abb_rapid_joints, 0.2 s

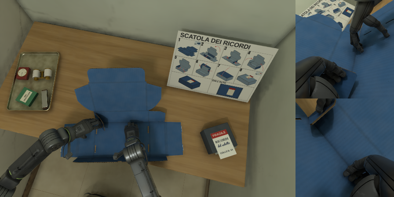R joints 47 23 -52 78 41 -59 12, 620 -86 795, 2 1 -100, 88 48 2, 70, tips 12 -2 105, 18 81 105, 3 81 105, -10 81 102, -24 81 89. L joints 36 24 -36 94 43 -62 -3, 586 80 838, 13 -11 -98, -76 62 -17, 74, tips 12 4 104, 18 -83 105, 3 -82 105, -11 -83 103, -23 -82 89. Torso joints 681. Base. Camera 495 -219 1769, 32 10 -94, 27 -96 -1
T_ROB_R: MoveAbsJ [47.4,23.3,-51.9,78.0,40.9,-59.0,12.2], vmax, fine, tool0;
T_ROB_R: g_MoveTo 70.0;
T_ROB_R: Set_thumb [12.3,-1.8,104.8];
T_ROB_R: Set_index [17.8,80.8,105.4];
T_ROB_R: Set_middle [3.3,80.7,105.4];
T_ROB_R: Set_ring [-10.3,81.1,102.2];
T_ROB_R: Set_little [-23.7,80.8,89.0];
T_ROB_L: MoveAbsJ [35.6,24.3,-35.7,94.0,42.7,-62.1,-3.1], vmax, fine, tool0;
T_ROB_L: g_MoveTo 74.2;
T_ROB_L: Set_thumb [12.1,4.3,104.2];
T_ROB_L: Set_index [18.0,-82.8,105.4];
T_ROB_L: Set_middle [3.3,-82.2,105.4];
T_ROB_L: Set_ring [-10.6,-83.4,102.6];
T_ROB_L: Set_little [-23.0,-81.8,89.0];
Set_torso [681.0];
Set_base [0.0,0.0,0.0];

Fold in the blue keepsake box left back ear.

T_ROB_R: MoveAbsJ [47.0,23.3,-52.0,77.5,40.8,-58.2,12.0], vmax, fine, tool0;
T_ROB_R: g_MoveTo 71.2;
T_ROB_R: Set_thumb [13.4,-2.5,104.8];
T_ROB_R: Set_index [17.7,81.2,105.2];
T_ROB_R: Set_middle [3.2,82.4,105.9];
T_ROB_R: Set_ring [-10.2,81.7,102.1];
T_ROB_R: Set_little [-23.6,80.9,89.0];
T_ROB_L: MoveAbsJ [34.7,17.9,-36.6,92.7,26.3,-63.7,11.7], vmax, fine, tool0;
T_ROB_L: g_MoveTo 74.7;
T_ROB_L: Set_thumb [12.1,4.3,104.3];
T_ROB_L: Set_index [17.7,-82.6,105.2];
T_ROB_L: Set_middle [3.5,-83.6,105.2];
T_ROB_L: Set_ring [-10.6,-82.8,102.4];
T_ROB_L: Set_little [-23.3,-83.2,88.3];
